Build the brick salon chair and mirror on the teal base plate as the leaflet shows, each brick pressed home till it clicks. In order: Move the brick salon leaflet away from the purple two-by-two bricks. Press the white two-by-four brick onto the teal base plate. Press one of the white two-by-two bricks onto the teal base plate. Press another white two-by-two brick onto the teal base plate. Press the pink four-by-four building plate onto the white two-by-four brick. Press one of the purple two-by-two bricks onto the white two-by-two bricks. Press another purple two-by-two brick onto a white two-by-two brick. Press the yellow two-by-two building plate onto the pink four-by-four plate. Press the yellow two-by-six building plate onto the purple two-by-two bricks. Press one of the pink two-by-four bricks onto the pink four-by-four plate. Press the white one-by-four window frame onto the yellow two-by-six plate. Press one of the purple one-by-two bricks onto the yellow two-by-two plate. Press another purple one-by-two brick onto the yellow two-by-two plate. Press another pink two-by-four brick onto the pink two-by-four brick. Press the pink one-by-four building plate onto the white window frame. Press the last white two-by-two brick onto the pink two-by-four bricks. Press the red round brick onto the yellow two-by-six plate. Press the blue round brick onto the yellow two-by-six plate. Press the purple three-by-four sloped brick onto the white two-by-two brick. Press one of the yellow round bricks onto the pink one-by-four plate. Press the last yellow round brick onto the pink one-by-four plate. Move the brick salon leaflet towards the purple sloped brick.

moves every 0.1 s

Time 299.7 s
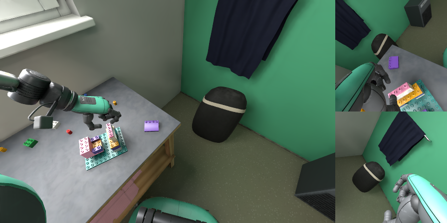C552 R589542285501600500521500598028t516517607i516576608m507543574r490540566l478540559e618512184 L442600313494600494411491455016t517475606i517432607m506456574r490460566l478461560e404482264 E512540

hold
Lt500502504i499496506
Lt501511514i498485515
Lt501524517i498471516
Lt498531512i499469509
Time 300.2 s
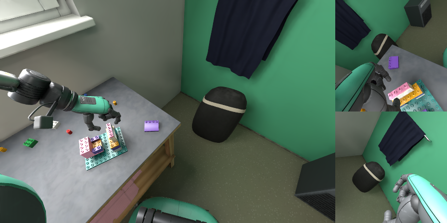C552 R589542285501600500521500598028t516517607i516576608m507543574r490540566l478540559e618512184 L442600313494600494411491455036t518486620i515415623m506456574r490460566l478461560e404482264 E512540

Lt500526503
Lt498514499i501492499
hold
hold
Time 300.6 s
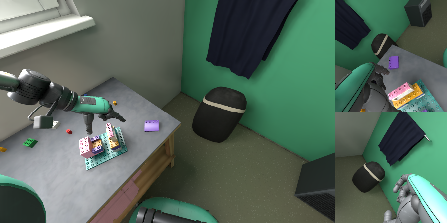C552 R589542285501600500521500598028t516517607i516576608m507543574r490540566l478540559e618512185 L442600313494600494411491455071t516512623i515394624m506456574r490460566l478461560e404482264 E512540

L496491501500497500500
L491483502501492499500t500498501i500502501e498492481
L483485503501485499500t500493501i500508501e492496475
L475491505500479500500t500488501i500511501e492498478
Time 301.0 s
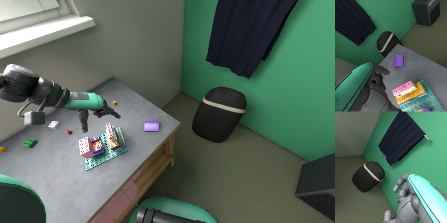C552 R589542285500600500521500598028t516517607i516576608m507543574r490540566l478540559e618512185 L438596314495600494417493444068t515510624i515398625m506456574r490460566l479461560e402480258 E512540

L470497507500475500500t500487501i500512501e495499483
L469500508501474500500i500513500
L469502507501473500500i500513500
L468502507501473500500t499497498i499511500
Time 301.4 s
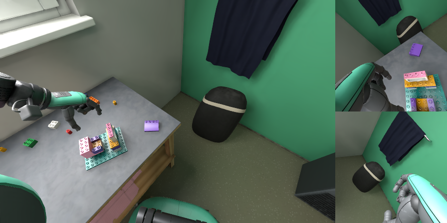C552 R589542285500600500521500598028t516517607i516576608m507543574r490540566l478540559e618512184 L425595317499600494445494417046t516496625i516415625m506456574r490460566l479461560e400480251 E512540

L468503507501473501500t499492499i499505500
L469504507501474501500t500490500i500505500
L469504507501474501500t500489500i500504500
L468503507501473501500i501510499m500500499r500500499l500500499
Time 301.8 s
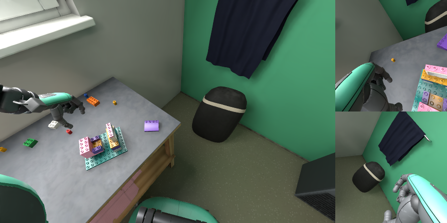C552 R589542285500600500521500598028t516517607i516576608m507543574r490540566l478540559e618512184 L412597320501600495482495402032t515487625i515423625m506456574r490460566l479461560e398481248 E512540

L468503508501473501500t500501500i500502500m500500501r499500500l501500500
L469503507501473501500t500498500m500500501
L469504507501474501500
L469503507501474501500
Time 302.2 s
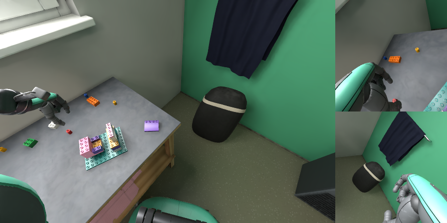C552 R589542285501600500521500598028t516517607i516576608m507543574r490540566l478540559e618512184 L398598324502600497522497403028t515483625i515425625m506456575r489460566l479461560e396483249 E512540

L469503507501473501500r501500500
L469503508501473502500m500500499e490511504
L469504507501473502500e486515502
L469504506500474501500e490513507
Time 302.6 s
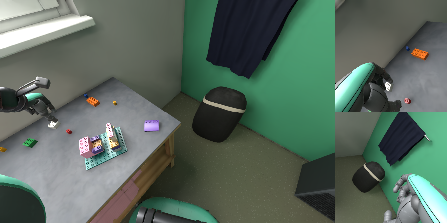C552 R589542285500600500521500598028t516517607i516576608m507543574r490540566l478540559e618512184 L384600327502600499559498419027t515482625i515425625m506456574r490460566l479461560e393487252 E512540

L469504507500474501500e494511512
L469505508500473502500e495512515
L470507508500473502500e494516516
L472510507501474502500e492519517
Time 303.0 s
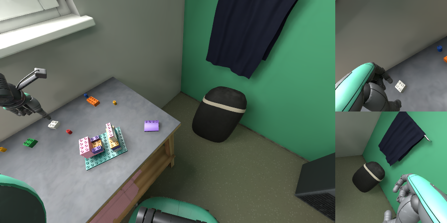C552 R589542285500600500521500598028t516517607i516576608m507543574r490540566l478540559e618512184 L370602330501600500586499449027t515482625i515425625m506456574r490460566l479461560e390493258 E512540

L474516506501475502500e490524518
L478521505500477501500e489529517
L486525503500485501500e491529514
L494524502500493501500e493523510
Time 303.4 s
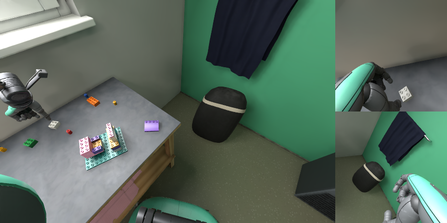C552 R589542285501600500521500598028t516517607i516576608m507543574r490540566l478540559e618512184 L361611332500600500598500479027t515482625i515425625m506456574r491460566l479461560e386504265 E512540

L499515500
hold
L500500500
L500499500500500500500
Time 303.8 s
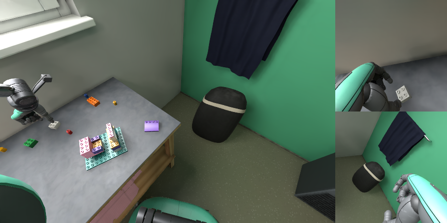C552 R589542285501600500521500598028t516517607i516576608m507543574r490540566l478540559e618512185 L361615332499600500598501481027t515482625i515425625m506456574r490460566l479461560e385508266 E512540

hold
L500501500
L502510501
L503520502
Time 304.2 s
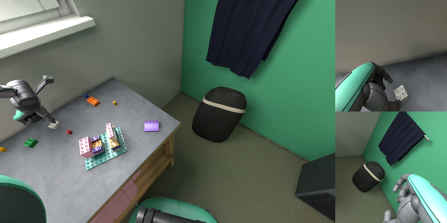C552 R589542285501600500521500598028t516517607i516576608m507543574r490540566l478540559e618512185 L361618333499600500598501481027t515482625i515425625m506456574r491460566l479461560e384509266 E512540

L501523501
L500519500500499500500
L500510500
L500503500
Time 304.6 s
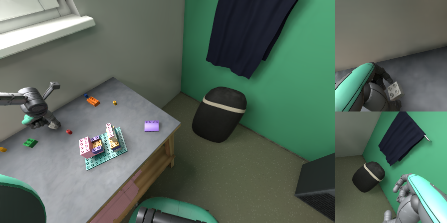C552 R589542285501600500521500598028t516517607i516576608m507543574r490540566l478540559e618512184 L362625333499600500598501482027t515482625i515425625m506456574r491460566l479461560e382517267 E512540

hold
Lt500497500i500503500
Lt500491500i500508500
Lt500488500i500512500
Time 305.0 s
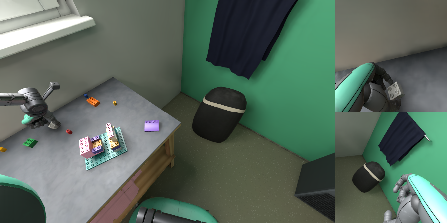C552 R589542285501600500521500598028t516517607i516576608m507543574r490540566l478540559e618512184 L361625333499600500598501482019t515477625i515429626m506457574r490460566l479461560e382517267 E512540

Lt500498500i500502500
Lt501494498i501507498m500500499r500500499l500500499
Lt501488496i502512496m500500497r500500497l500500497
Lt501484496i502515496
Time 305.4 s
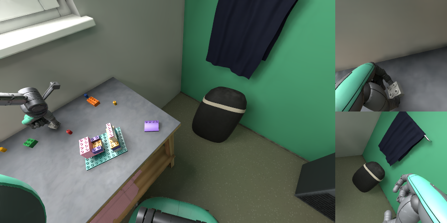C552 R589542285501600500521500598028t516517607i516576608m507543574r490540566l478540559e618512185 L361625333499600500598501482015t515474624i516433625m506456572r491460564l479461558e382517267 E512540

Lm500500497r500500497l501500497
Lm500500497r500500497l501500498
Lm500500497l501500498
Lm500500497r499500497l500500498
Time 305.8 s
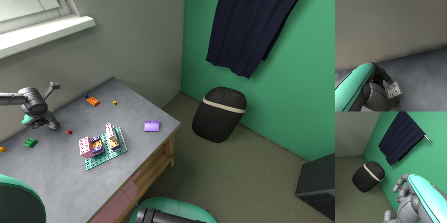C552 R589542285501600500521500598028t516517607i516576608m507543574r490540566l478540559e618512185 L361625333499600500598501482014t515474624i516432625m506456568r491460561l480461555e382517267 E512540

L501498500
L505491501500502500500m500500497r500500497l500500498
L510482502500506500500e507479500
L520480504500511500500m500500497r500499498l500499498
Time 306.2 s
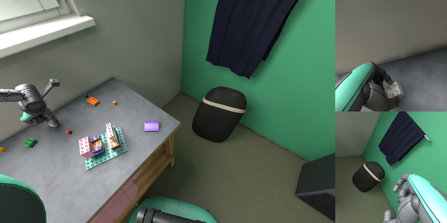C552 R589542285501600500521500598028t516517607i516576608m507543574r490540566l478540559e618512184 L364621333499600500598501478014t515474624i516432625m506456565r491460558l479461553e384513267 E512540

L529481507500515500500
L535484509500519499500
L538486509500520499500m500499499r500499499l500499499e507484499
L540488509500520500500e507486501
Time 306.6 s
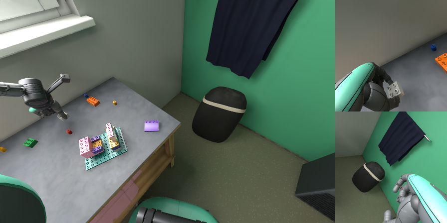C552 R589542285501600500521500598028t516517607i516576608m507543574r490540566l478540559e618512185 L380613337499600500587501450015t515474624i516432625m506456563r490459557l478459551e387505266 E512540

L540488510500520500500e506489501
L540488510500521499500t502486496r499498499e505491500
L540488509500521499500e506492501
L540488509500520500500e506492502
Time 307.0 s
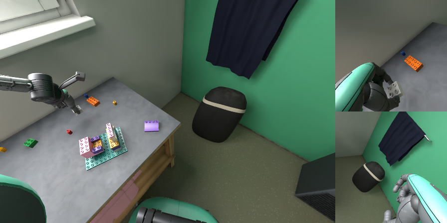C552 R589542285501600500521500598028t516517607i516576608m507543574r490540566l478540559e618512185 L398608341499600500567501426015t516474624i516432625m506455563r490457556l478459551e389501267 E512540

L539488510500520500500e506493503
L539489510500520499500e506493503
L539489509500520499500e507493504
L538489509500520499500e508493505
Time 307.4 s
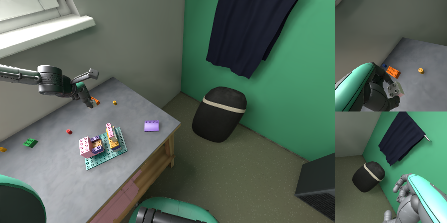C552 R589542285501600500521500598028t516517607i516576608m507543574r490540566l478540559e618512185 L413604345499600500546501411015t516474624i516432625m506455563r490457556l478459551e392497269 E512540

L535489508500519500500
L529491507500515500500
L522493505500510499500
L511496503500505499500
